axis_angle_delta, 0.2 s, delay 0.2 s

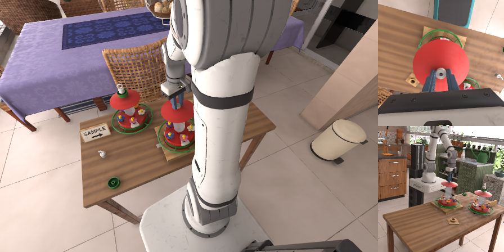R 438 -103 254, 0 1 -100, -20 98 0, 24. Base. Head -31 52. Camera -12 111 740, 53 -32 -79, -51 -86 0

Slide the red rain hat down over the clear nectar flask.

position: 0.0 0.0 -0.5; gripper: 0.0
base: 0.0 0.0 0.0
head: 0.1 0.0
